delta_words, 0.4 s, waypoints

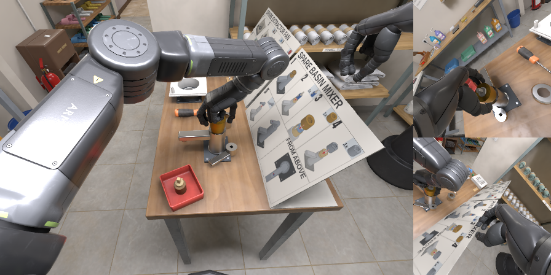R 304 214 377, 0 100 0, -28 0 96, 10, tips 15 34 124, 24 60 125, 6 59 125, -10 41 66, -22 39 59. L 31 405 440, 0 100 0, 100 0 6, 55, tips 15 -11 125, 24 -82 125, 7 -82 125, -10 -40 66, -21 -39 60. Base. Head 13 46. Camera 547, -1 74 67, 100 1 0

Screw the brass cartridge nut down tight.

R right 0 close 1t500500500i499499499m500500500r500500500l500500500 L left 1 down 1 cw 19 close 27t501478496i499513499m499513497r500500498l500500498 B500500500
